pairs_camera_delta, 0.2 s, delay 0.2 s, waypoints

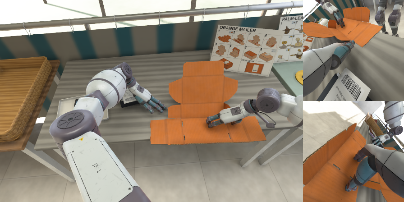R 370 120 894, 2 44 90, -100 6 -1, 103, tips 19 -3 154, 28 121 155, 6 121 155. L -55 35 1005, -6 60 80, -97 -23 11, 35, tips 72 -128 92, 38 -178 119, 6 -189 126. Base. Camera 1590, -4 -63 -78

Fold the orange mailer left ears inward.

R: position x=+2 y=+6 z=+7 rotation rx=-0.3 ry=+0.5 rz=-0.6 grip=+1 thumb thumb_x=+2 thumb_y=-1 thumb_z=+0 index index_x=+2 index_y=+1 index_z=+0 middle middle_x=+0 middle_y=+0 middle_z=+0 | L: position x=+41 y=-5 z=+1 rotation rx=+0.1 ry=-0.5 rz=+0.0 grip=+1 thumb thumb_x=+0 thumb_y=+0 thumb_z=+0 middle middle_x=-1 middle_y=+0 middle_z=-1 | base forward=+0 left=+0 turn_left=+0.0
